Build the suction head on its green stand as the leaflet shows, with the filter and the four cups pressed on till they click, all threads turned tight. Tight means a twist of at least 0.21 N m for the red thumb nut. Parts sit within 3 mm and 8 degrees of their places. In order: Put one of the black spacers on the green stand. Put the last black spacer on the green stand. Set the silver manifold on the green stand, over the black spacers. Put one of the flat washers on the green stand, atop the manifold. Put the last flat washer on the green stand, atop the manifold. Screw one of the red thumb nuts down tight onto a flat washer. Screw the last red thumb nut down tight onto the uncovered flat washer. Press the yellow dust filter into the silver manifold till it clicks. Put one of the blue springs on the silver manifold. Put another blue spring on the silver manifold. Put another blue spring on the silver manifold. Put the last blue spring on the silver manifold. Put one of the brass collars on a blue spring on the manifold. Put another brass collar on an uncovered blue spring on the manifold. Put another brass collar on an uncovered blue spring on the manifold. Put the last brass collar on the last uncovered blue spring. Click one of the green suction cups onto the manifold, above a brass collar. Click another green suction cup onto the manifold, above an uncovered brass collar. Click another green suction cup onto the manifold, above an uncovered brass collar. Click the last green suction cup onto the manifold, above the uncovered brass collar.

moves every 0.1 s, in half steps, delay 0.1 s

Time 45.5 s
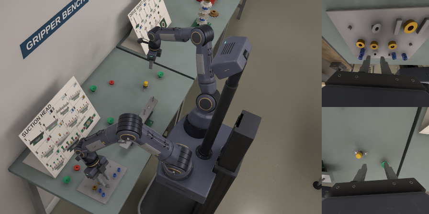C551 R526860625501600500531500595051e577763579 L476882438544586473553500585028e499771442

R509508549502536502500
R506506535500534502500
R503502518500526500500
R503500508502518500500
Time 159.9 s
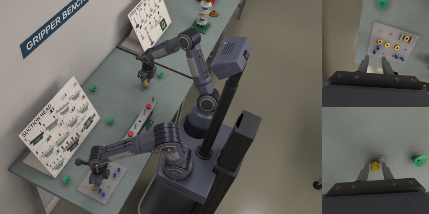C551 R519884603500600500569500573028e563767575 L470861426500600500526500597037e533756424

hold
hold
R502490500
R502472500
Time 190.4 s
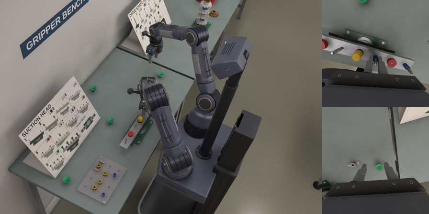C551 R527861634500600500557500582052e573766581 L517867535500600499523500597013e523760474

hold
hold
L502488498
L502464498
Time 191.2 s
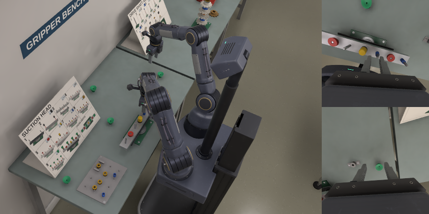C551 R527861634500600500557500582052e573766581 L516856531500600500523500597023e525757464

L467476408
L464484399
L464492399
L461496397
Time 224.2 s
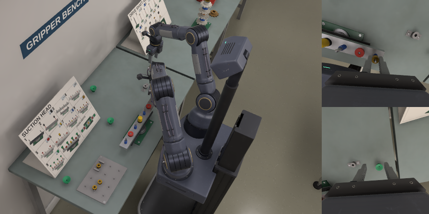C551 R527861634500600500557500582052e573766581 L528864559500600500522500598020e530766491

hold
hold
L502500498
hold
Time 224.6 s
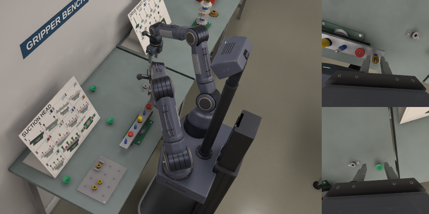C551 R527861634500600500557500582052e573766581 L528864559500600500522500598029e530766491

L501486496
L499464494500498500500
L490452475500494500500
L477454449500490500500
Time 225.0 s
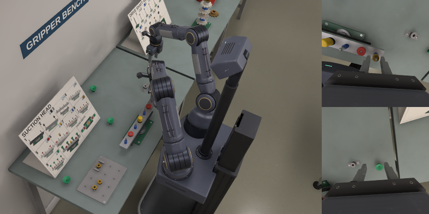C551 R527861634500600500557500582052e573766581 L527858557500600500520500598029e530763487

L464464425500488500500
L458474412500490500500
L455482406500492500500
L453490405500492500500
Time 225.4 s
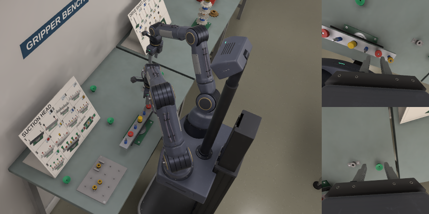C551 R527861634500600500557500582052e573766581 L518852539500600501512499599029e529757470

L452494403498492500500
L455498404498492500500
L453500405500494500500
L452502403500494500500
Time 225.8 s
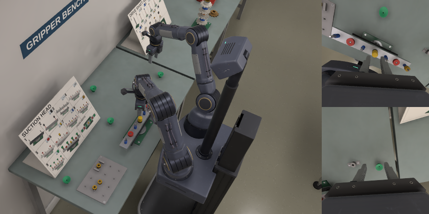C551 R527861634500600500557500582052e573766581 L507851518500600501507499600029e529754453

L453506405498494500500
L453508405498494500500
L455510406500494500500
L455512404500494500500
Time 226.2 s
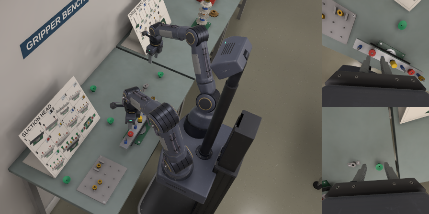C551 R527861634500600500557500582052e573766581 L498853500500600500502500600029e530753443

L453514405498494500500
L453516407498494500500
L455520404500494502500
L455522408500494502500
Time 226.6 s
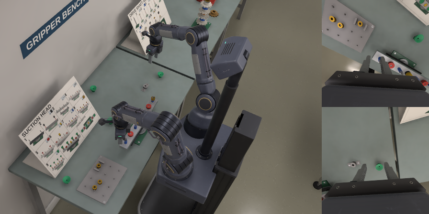C551 R527861634500600500557500582052e573766581 L486857477500600501497499600029e533754432

L456524410498494500500
L455528408498492500500
L456534410500492500500
L458540412500492500500
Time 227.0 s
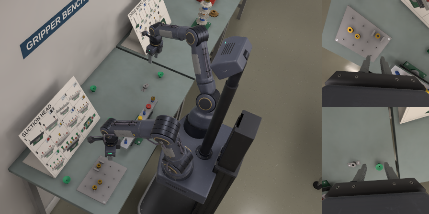C551 R527861634500600500557500582052e573766581 L476864457501600501492499600029e530755430

L459550418498490502500
L465560429498490502500
L474560446498492500500
L486552468500492500500
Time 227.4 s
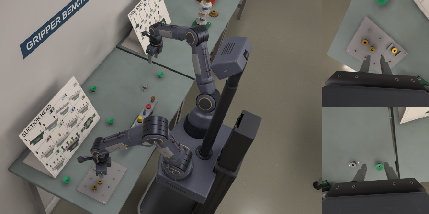C551 R527861634500600500557500582052e573766581 L468876442501600500485500599029e519759433

L496534487500494502500
hold
L502500500
hold
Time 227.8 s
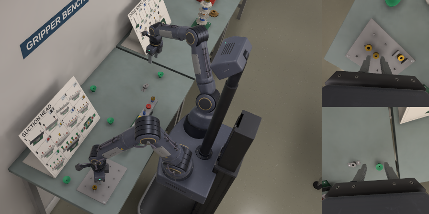C551 R527861634500600500557500582052e573766581 L467881440500600500482500598029e516761433

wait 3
L502500502
L503500504
hold
L502498500
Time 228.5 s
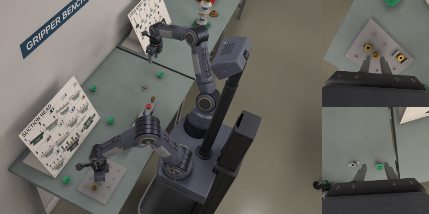C551 R527861634500600500557500582052e573766581 L468881441500600500482500598029e516761433

hold
hold
L502512500
L502532500
L502536498
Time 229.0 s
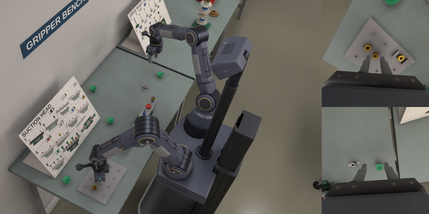C551 R527861634500600500557500582052e573766581 L468883441500600500483500598029e515761434

L502530498
L502518500
hold
hold
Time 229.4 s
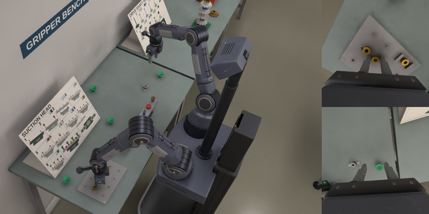C551 R527861634500600500557500582052e573766581 L468889441500600500483500598029e510764435

L502498500500500500484
hold
hold
hold
hold
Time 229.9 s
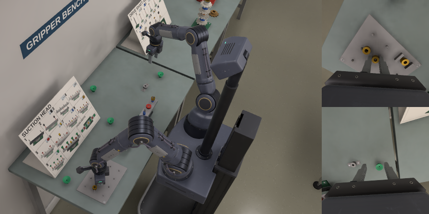C551 R527861634500600500557500582052e573766581 L468889441500600500483500598021e510764435

L502482500
L502456500500500500490
L508434509
L515416526
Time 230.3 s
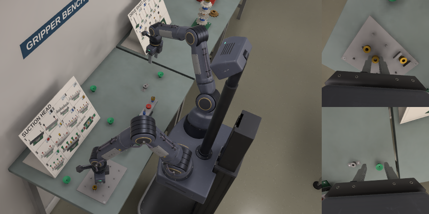C551 R527861634500600500557500582052e573766581 L468883441500600500482500598020e517760434

L526418542
L533426559
L539438570500502500500
L542450578
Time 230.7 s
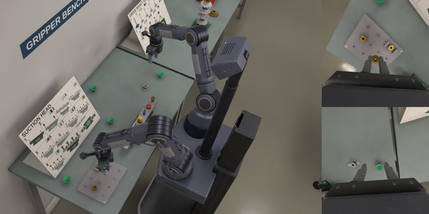C551 R527861634500600500557500582052e573766581 L472867450500600500483500598020e528756431

L545460583
L548468585
L548472587
L548478587
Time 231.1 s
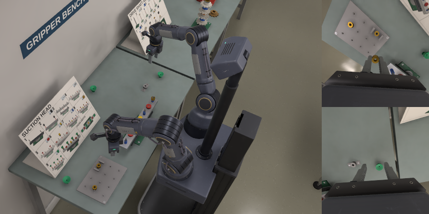C551 R527861634500600500557500582052e573766581 L482858468500600499483501599020e534754430

L548482589
L548486589
L548490587
L548492589502502500500
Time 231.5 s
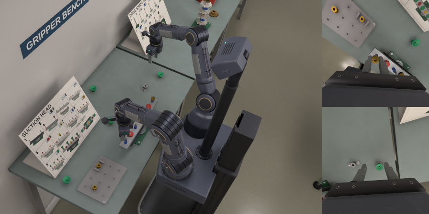C551 R527861634500600500557500582052e573766581 L492854488500600499483501599020e533753435

L548494589
L548496589
L551500591
L548504589
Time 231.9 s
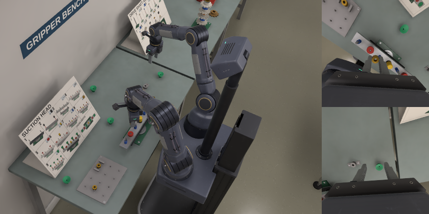C551 R527861634500600500557500582052e573766581 L504853510500600499484500599020e530753450

L548506589
L546508585
L541512572502502500500
L529516550
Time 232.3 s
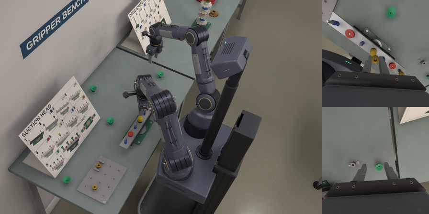C551 R527861634500600500557500582052e573766581 L513854528500600499484500599020e529755463

L517512525
hold
L502498500
hold
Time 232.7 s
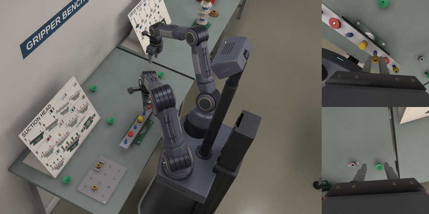C551 R527861634500600500557500582052e573766581 L518857536500600500485500599020e529757470

hold
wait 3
L499498494
hold
hold
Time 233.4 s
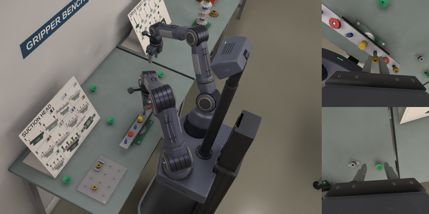C551 R527861634500600500557500582052e573766581 L517857535500600500485500599020e529757470

hold
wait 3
L502502498
L502506498
L502510498
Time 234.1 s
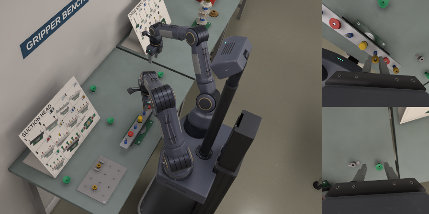C551 R527861634500600500557500582052e573766581 L517857535500600500485500599020e529757470

L501510496
L501510496
L502510498
L500510498
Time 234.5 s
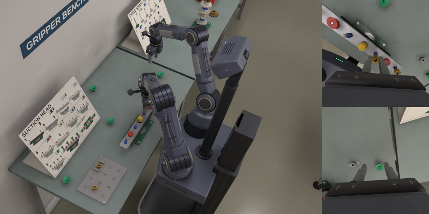C551 R527861634500600500557500582052e573766581 L517860535500600500485500599020e529757471

L500510498
L502510498
L502498498
hold
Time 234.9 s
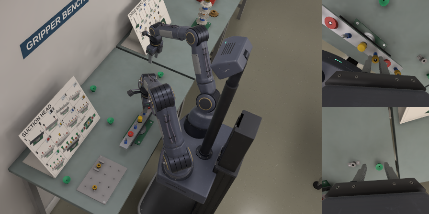C551 R527861634500600500557500582052e573766581 L517861535500600500485500599020e529757472

hold
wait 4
L500500500
hold
L500500498
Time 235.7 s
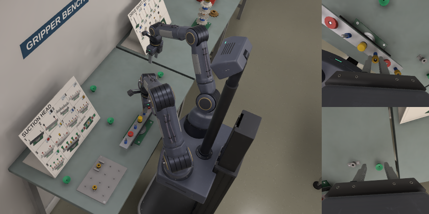C551 R527861634500600500557500582052e573766581 L517861536500600500485500599020e528757472

L499498496
L499498494
L501500494
L503500495
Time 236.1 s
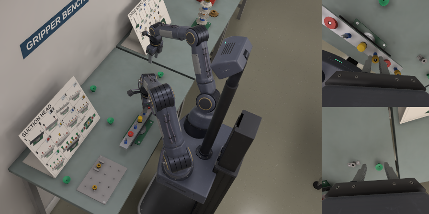C551 R527861634500600500557500582052e573766581 L517861535500600500485500599020e528757472

hold
L504498497
L502498500
hold
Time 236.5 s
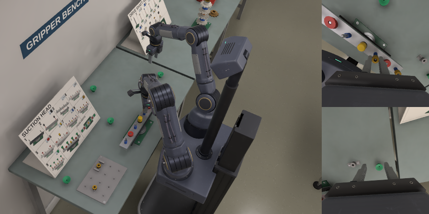C551 R527861634500600500557500582052e573766581 L518861535500600500485500599020e529757472

L500500498
L499504496
L499508496
L502510498
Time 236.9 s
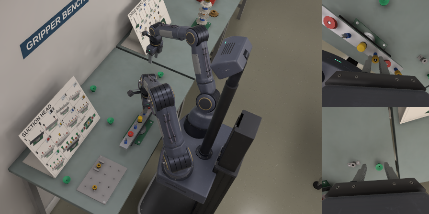C551 R527861634500600500557500582052e573766581 L517862535500600500485500599020e528758472

L502510498
L501508496
hold
hold
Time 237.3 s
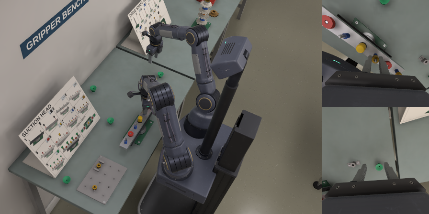C551 R527861634500600500557500582052e573766581 L517864535500600500485500599020e528758473

L502500498500500500510
L502500498500500500509
hold
hold
L500498498
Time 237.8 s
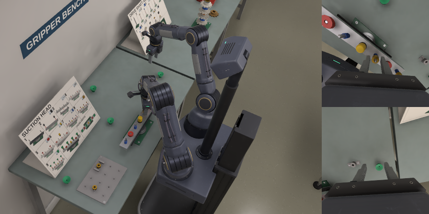C551 R527861634500600500557500582052e573766581 L517864535500600500485500599030e528758473

L499482496500496500500
L496462491500492500500
L483458471500482500500
L464464447500474500500
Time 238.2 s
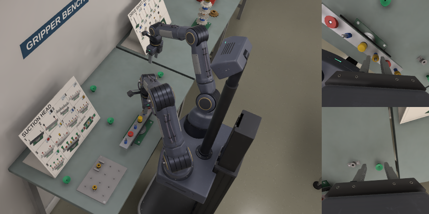C551 R527861634500600500557500582052e573766581 L517860535500600500482500598029e529757471

L449476428500472500500
L441490417500472500500
L438502412500476500500
L438508412500480500500
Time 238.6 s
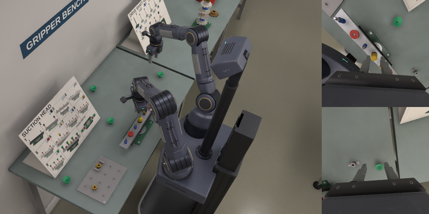C551 R527861634500600500557500582052e573766581 L505855518500600500460500592029e529754455

L438514412500480500500
L438516414498480500500
L438520414498482500500
L438524414500482502500
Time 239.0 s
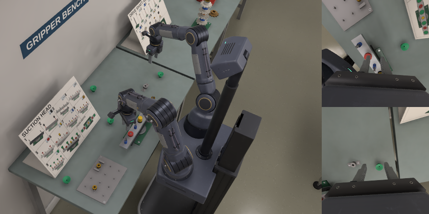C551 R527861634500600500557500582052e573766581 L492858501501600500448500585029e528754448

L440528415500480502500
L442530415498480500500
L441534417498480500500
L441540419500478500500
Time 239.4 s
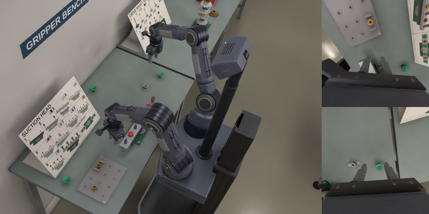C551 R527861634500600500557500582052e573766581 L479864483500600500436500577029e524755444

L443548421500476502500
L451554428500474502500
L464552447500474500500
L481542473500478500500
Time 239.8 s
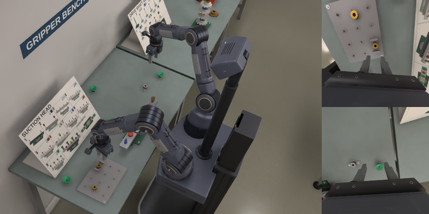C551 R527861634500600500557500582052e573766581 L466875466500600500423500564029e516759444

L494524491498488502500
hold
hold
hold
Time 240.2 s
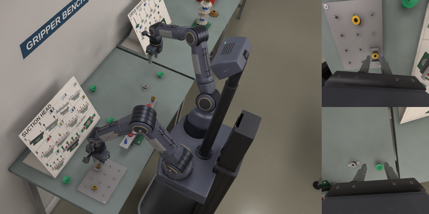C551 R527861634500600500557500582052e573766581 L464881462500600500417500556029e511762446

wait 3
L504500499
L504500501
hold
hold
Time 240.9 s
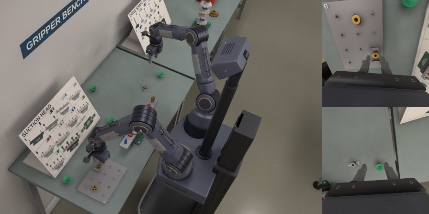C551 R527861634500600500557500582052e573766581 L464881463500600500417500556029e511762446

hold
L502518498
L500536498
L500536498
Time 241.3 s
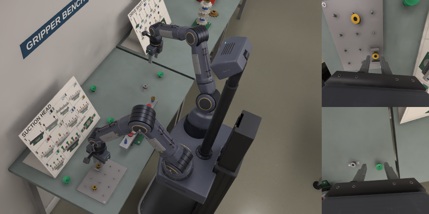C551 R527861634500600500557500582052e573766581 L464884463500600500417500556029e510763447

L502526500
L504512499
hold
L500498498
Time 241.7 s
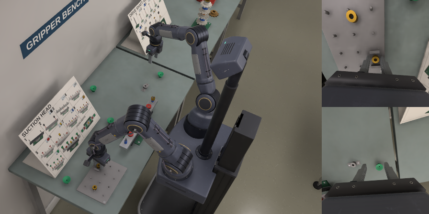C551 R527861634500600500557500582052e573766581 L464889463500600500417500556029e506765449

hold
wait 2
L502500500500500500484
hold
hold
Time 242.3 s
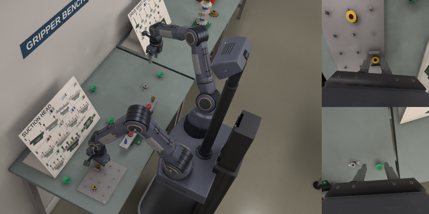C551 R527861634500600500557500582052e573766581 L464889463500600500417500556022e506766449

hold
hold
hold
L502486500
L502462500500504500490
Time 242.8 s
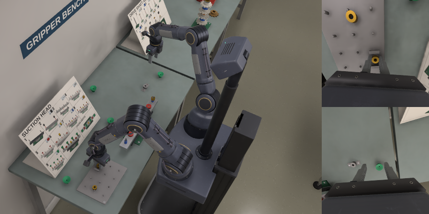C551 R527861634500600500557500582052e573766581 L464889463500600500417500556020e506766449

L512442508500510500500
L525428524500516500500
L536428540500520500500
L546432551500520500500
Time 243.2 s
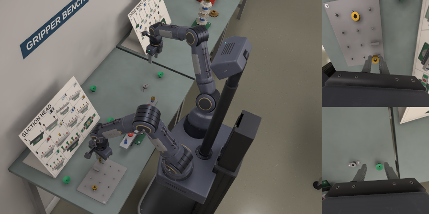C551 R527861634500600500557500582052e573766581 L468873468500600500424500565020e518758444

L553440556500518500500
L556442561502516500500
L558448563502516498500
L558456563500514498500
